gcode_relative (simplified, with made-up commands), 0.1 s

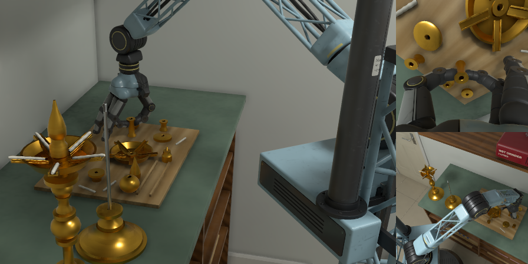R 777 319 51, 0 0 -100, -16 99 0, 12, tips 0 -21 157, 30 99 175, 0 15 159, -30 99 175. Base. Camera -689 796 756, 81 -39 -43, -42 -91 3

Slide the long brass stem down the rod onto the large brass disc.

G91 G1 X-0.9 Y-0.2 Z8.0 A0.0 B0.0 C0.0 S0.0
